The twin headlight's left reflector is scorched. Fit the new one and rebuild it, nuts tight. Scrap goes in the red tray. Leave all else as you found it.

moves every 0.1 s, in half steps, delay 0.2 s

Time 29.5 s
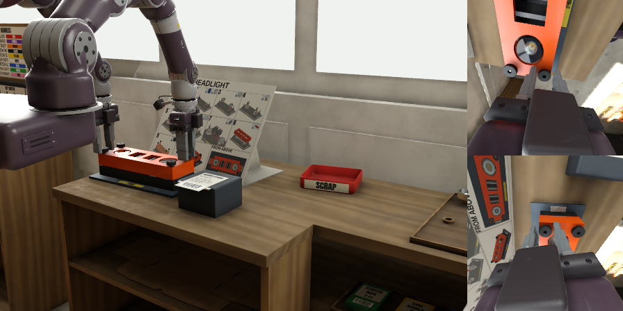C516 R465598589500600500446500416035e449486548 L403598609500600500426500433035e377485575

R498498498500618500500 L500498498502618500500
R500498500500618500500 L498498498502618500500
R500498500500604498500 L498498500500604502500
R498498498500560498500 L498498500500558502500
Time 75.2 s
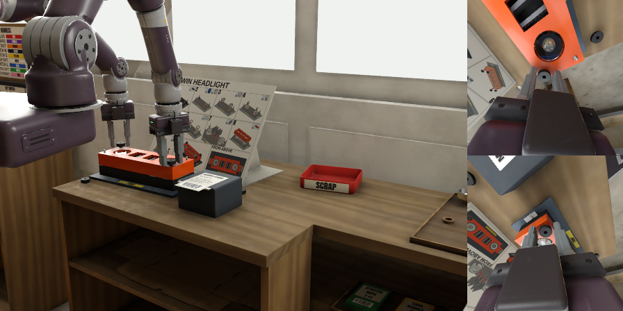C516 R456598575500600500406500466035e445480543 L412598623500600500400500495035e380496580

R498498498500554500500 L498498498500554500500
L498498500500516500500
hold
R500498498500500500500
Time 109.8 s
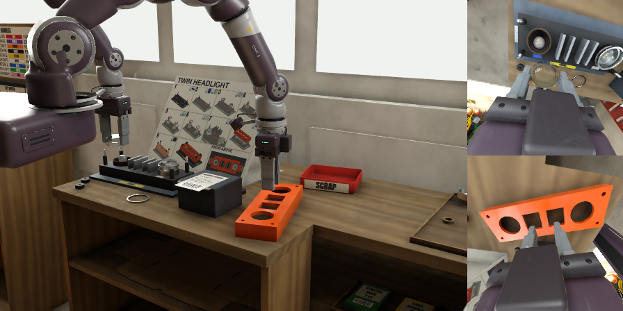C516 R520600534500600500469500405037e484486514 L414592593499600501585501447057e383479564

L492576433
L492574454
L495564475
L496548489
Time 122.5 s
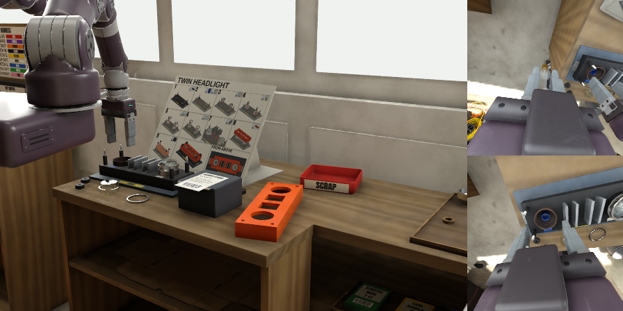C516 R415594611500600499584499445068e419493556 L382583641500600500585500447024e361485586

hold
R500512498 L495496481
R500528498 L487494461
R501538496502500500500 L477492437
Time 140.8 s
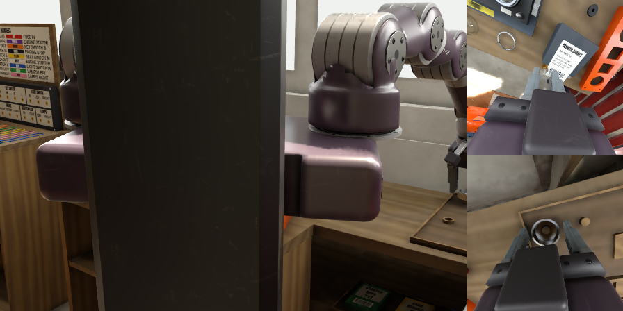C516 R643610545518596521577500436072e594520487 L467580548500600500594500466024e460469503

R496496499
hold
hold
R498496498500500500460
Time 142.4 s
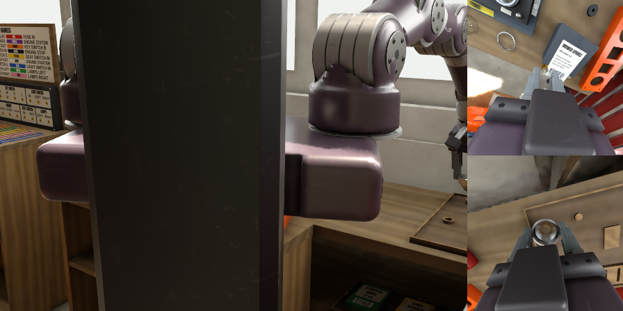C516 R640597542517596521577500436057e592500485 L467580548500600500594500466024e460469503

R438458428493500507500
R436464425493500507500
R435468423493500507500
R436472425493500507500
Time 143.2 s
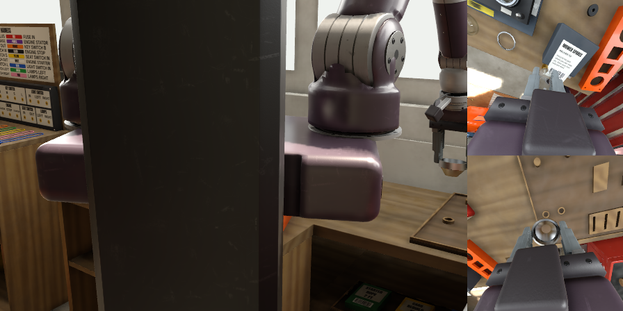C516 R615581512510599513577500436057e581469471 L467580548500600500594500466024e460469503

R488496486
hold
hold
hold
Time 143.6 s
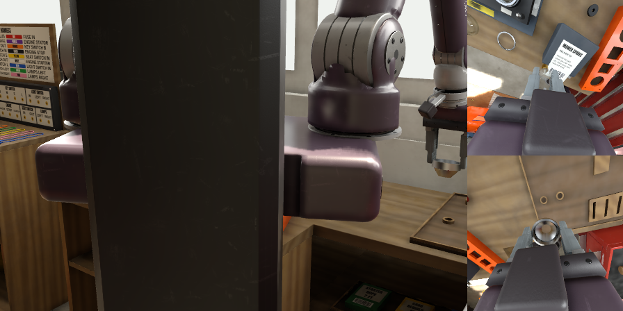C516 R611579508508599511577501436057e579467469 L467580548500600500594500466024e460469503

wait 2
B501506499
B502517496
B503529494
R487494502498500498500 B505540492
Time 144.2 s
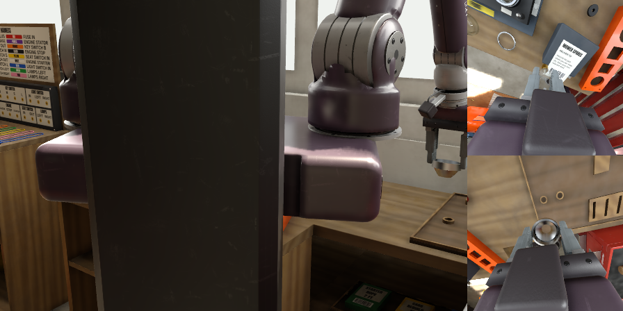C516 R610580508508599511577501436057e576467469 L466580548500600501594500465024e457469504

B506549490
B507556488
B508562487
B509564487
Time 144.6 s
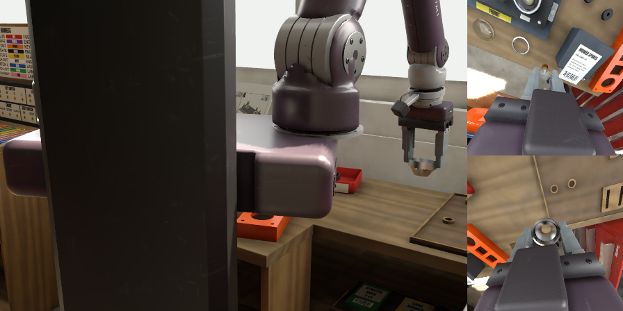C516 R594579511509599510575500434057e558467474 L451580555500600500593500463024e440469512

B508564486
B508562487
B507558488
B507551489
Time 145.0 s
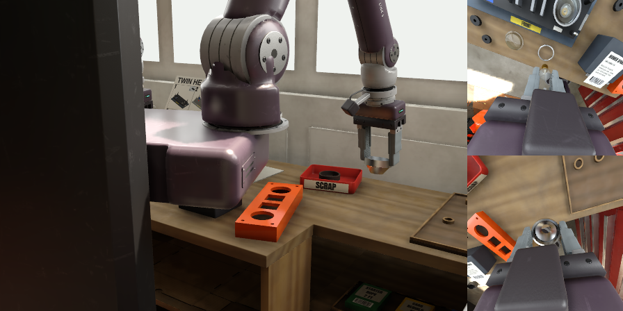C516 R571580516509599509572500431057e534467480 L431580566500600500591500459024e418469523

B505541491
B504531494
B503520496
B501509498
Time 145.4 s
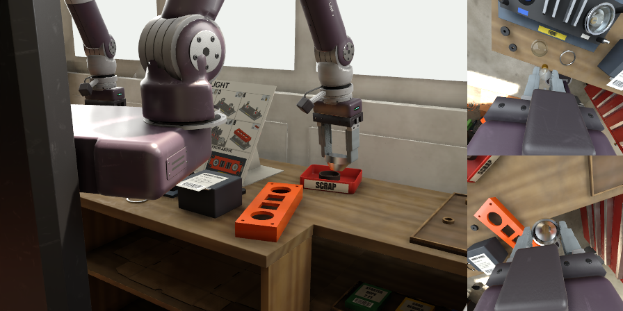C516 R553579520510599509570499429057e518467485 L414580575501600500590499456024e402469531

B502507498
B505516496
B509528494
B512539491
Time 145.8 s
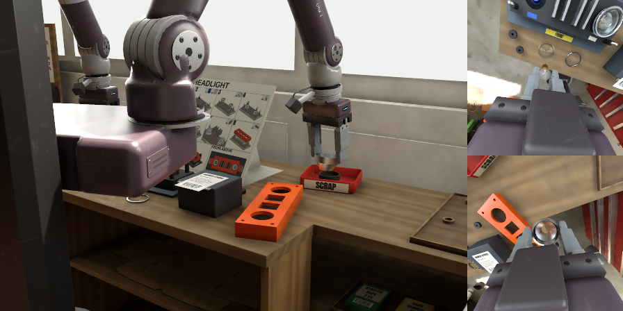C516 R551580521509599510570500428057e513467487 L412580577500600501590500456024e399469534

B515548489
B517555488
B519559487
B519561485
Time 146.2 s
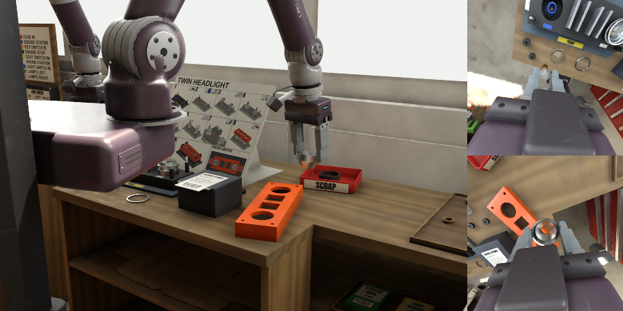C516 R536579529510599509568500426057e497467497 L399580589500600500588500453024e384469547

B519560485
B518556487
B516551489
B513543490
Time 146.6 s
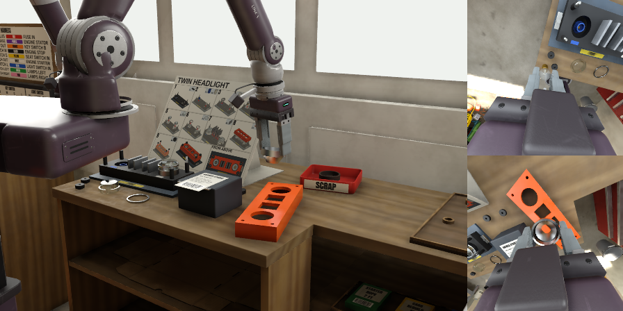C516 R518579540510599508564500423057e477467509 L383580605500600500586500449024e366469564

B511533492
B507522495
B503511498
hold
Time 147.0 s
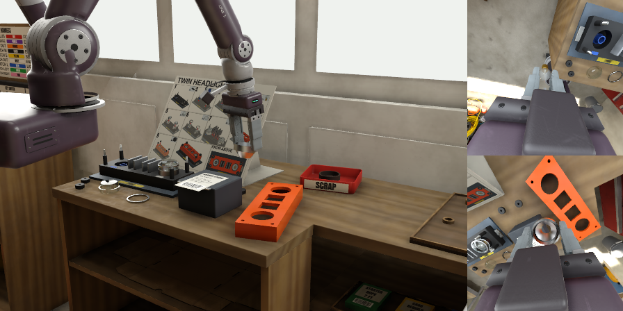C516 R505579548511599508562499422057e466467517 L372580617501600500585499447024e356469575

hold
hold
hold
hold
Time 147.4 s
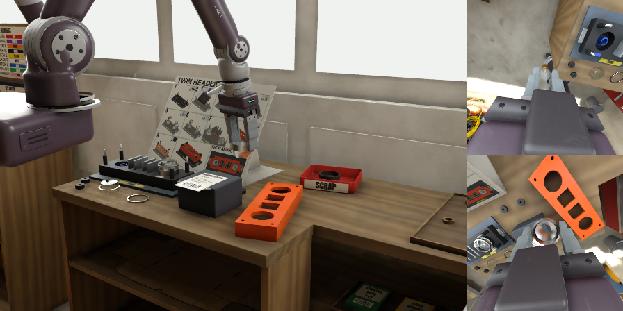C516 R505580548511599508562500422057e465467517 L372580617500600501585500447024e356469575

hold
R498498498
hold
hold
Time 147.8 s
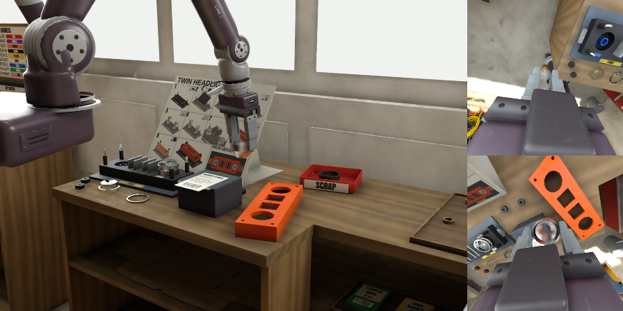C516 R504580548511599508562500422057e465467517 L372580618500600500585500447024e356469575

R482498511500490500500
R460498527500480498500
R439498544502468498500
R420498559504456499500
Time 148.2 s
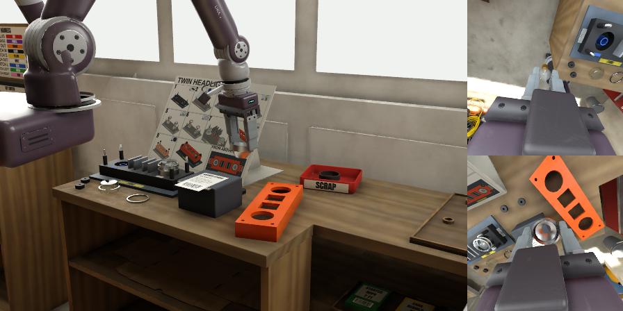C516 R502580550510599509566500425057e463466519 L372580618500600500585500447024e356469575

R411498563504452499500
R411500563504452499500
R413500563504450501500
R411502563504450501500
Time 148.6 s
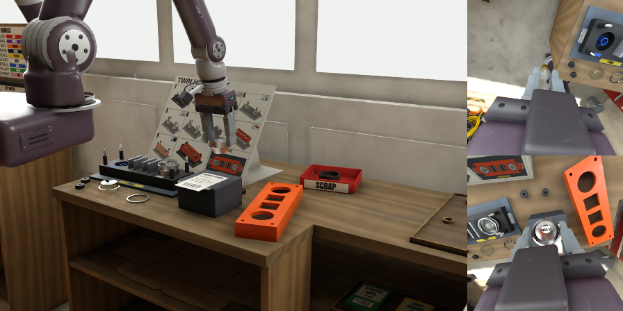C516 R485580562509599513586499449057e454465525 L372580618500600500585500447024e356469575

R411502563504452501500
R409502565504452501500
R409502563506452501500
R409502563506450503500
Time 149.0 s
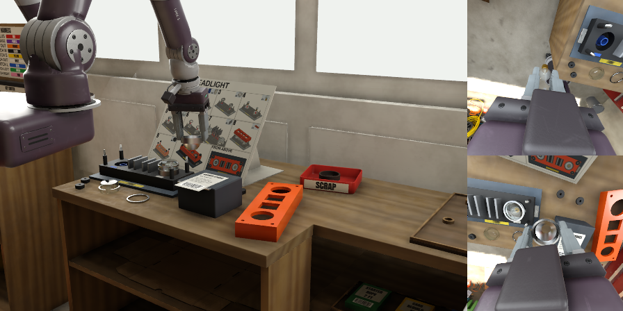C516 R467581576504598518599499484057e445467532 L372580618500600500585500447024e356469575

R409502563506450503500
R411502565508450501500
R412506561508452503500
R412506561506452503500
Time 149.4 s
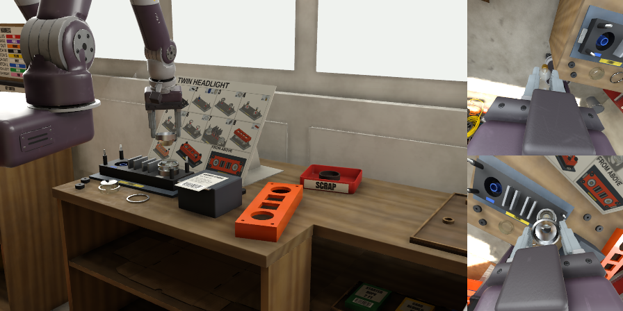C516 R447582590496598521598500520057e437470538 L372580618500600500585500447024e356469575

R410508561506450503500
R412510561506450503500
R418514556506454503500
R429520546503460505500
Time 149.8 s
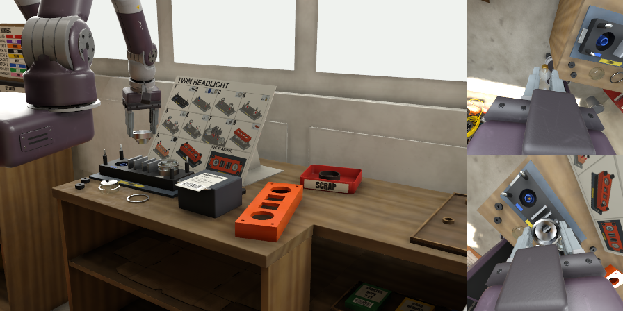C516 R428584603487597520584500554057e429478546 L372580618500600500585500447024e356469575

R454526528504474503500
R479528514504486503500
R493528505
R500524500502498500500
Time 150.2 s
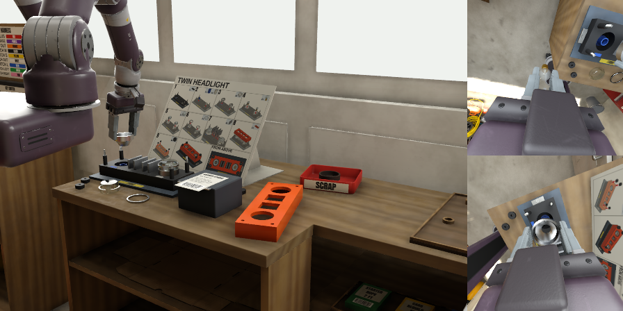C516 R415589612481596518568500573057e425486551 L372580618500600500585500447024e356469575

R500512498
R501502496
hold
hold
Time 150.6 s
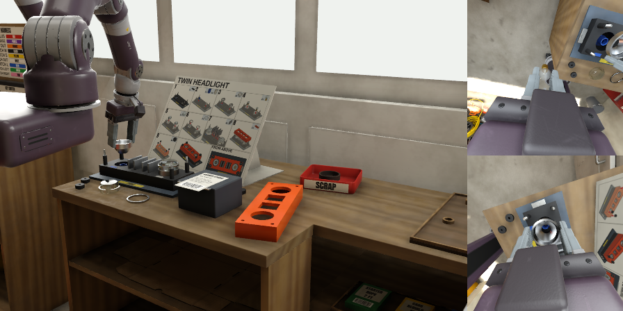C516 R415594613480596519567499575057e425489552 L372580618500600500585500447024e356469575

R500498498
hold
R502500498
hold
R502498498
hold
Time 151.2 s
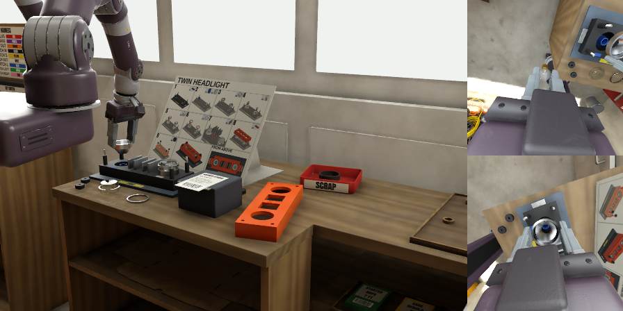C516 R415594612480596518567500575057e425489552 L372580618500600500585500447024e356469575

hold
hold
R497508495
R495518493
R497524493
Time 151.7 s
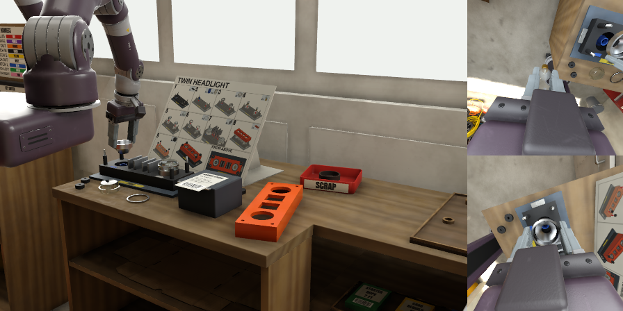C516 R415595612480596518567500574057e425490552 L372580618500600500585500447024e356469575

R499524496
R500522498
R500516498
R501508496
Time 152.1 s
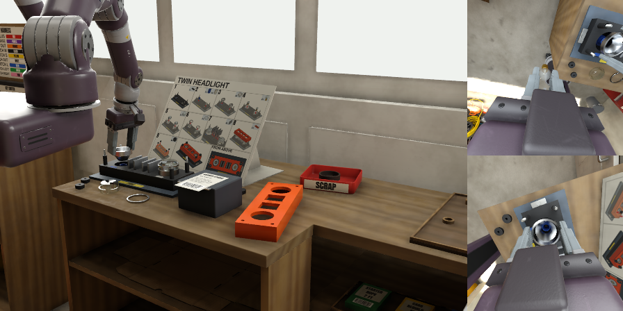C516 R415600612480596518567500575057e425493553 L372580618500600500585500447024e356469575

hold
hold
hold
R500498498
R500502498
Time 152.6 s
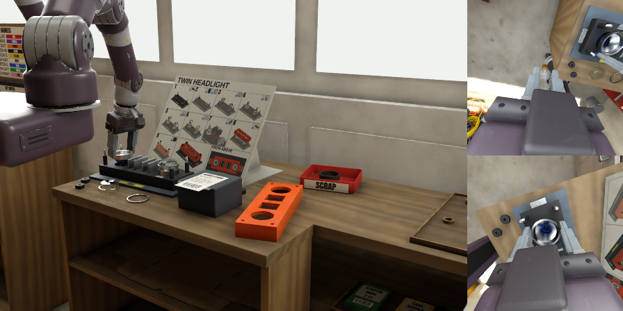C516 R415601612480596519567499574057e425495554 L372580618500600500585500447024e356469575

R500506498
R500506498
R500506498
R500508498
R500508498
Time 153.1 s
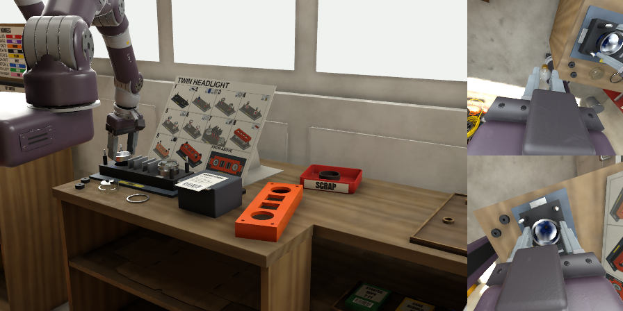C516 R415603612480596518567500574057e425496554 L372580618500600500585500447024e356469575

R501508496
R501508496
R500508498
R500506498
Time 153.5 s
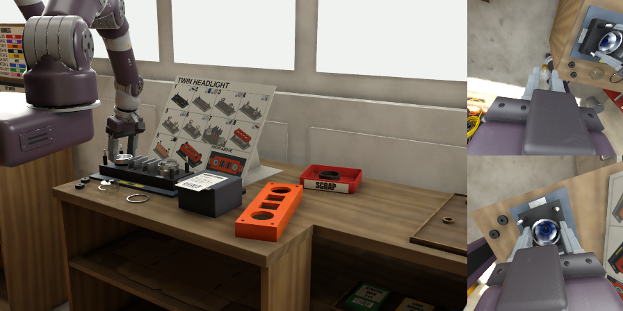C516 R415605612480596518567500575057e425498554 L372580618500600500585500447024e356469575

R500506498
R500506498
R500506498500500500500
hold
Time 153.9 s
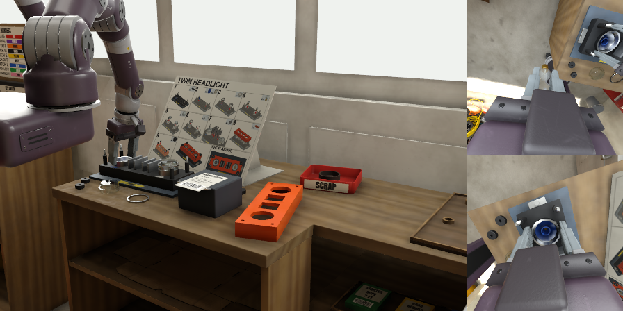C516 R415607612480596518567500575057e425499555 L372580618500600500585500447024e356469575

hold
R500498500
hold
hold
R500500498
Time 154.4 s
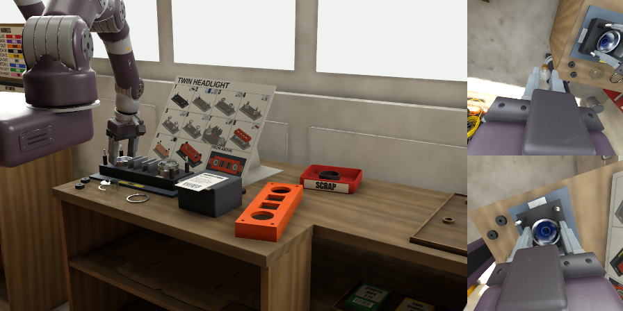C516 R415606612480596518567500575057e425499555 L372580618500600500585500447024e356469575

R500498498
hold
hold
hold
R500498498500500500510
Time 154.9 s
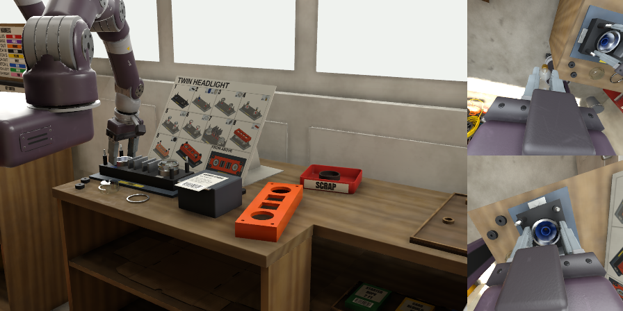C516 R415606612480596518567500575057e425499555 L372580618500600500585500447024e356469575

hold
hold
hold
R501494496
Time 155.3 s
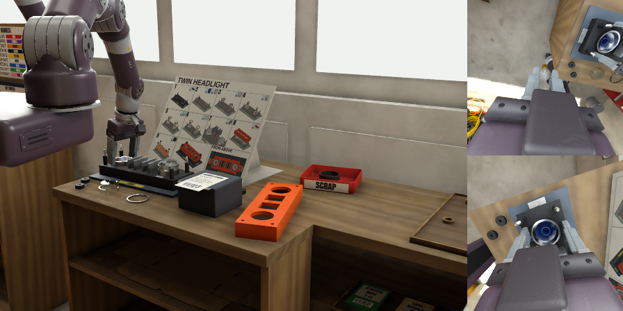C516 R415607612480596518567500575067e425499555 L372580618500600500585500447024e356469575

R499478496
R499462496
R501446496
R510442492500508500500 L505498497
R535452474498528498500 L523498494
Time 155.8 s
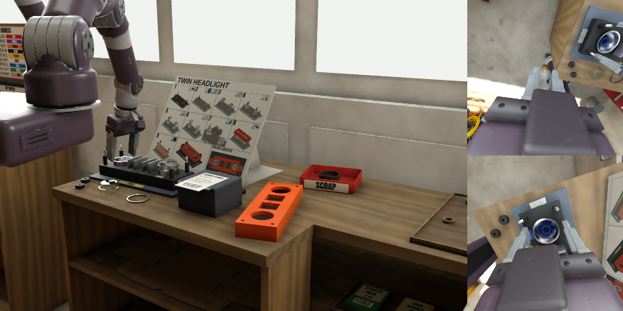C516 R414601612480596518567500575067e425493553 L372580618500600500585500447024e356469575

R563468455496546497500 L547498490
R582482442494558497500 L576498485
R594492434492564499500 L599500484
R596496432492566499500 L605504483
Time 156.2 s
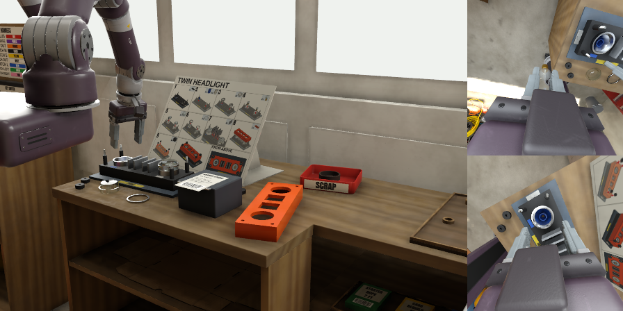C516 R424592605486597521583499556067e429482547 L379580617500600500585500447024e361470574

R594498432492566497500 L605506483
R594500430492568497500 L605510483
R595500428492568499500 L597518483500502498500
R595502428492568501500 L574526487
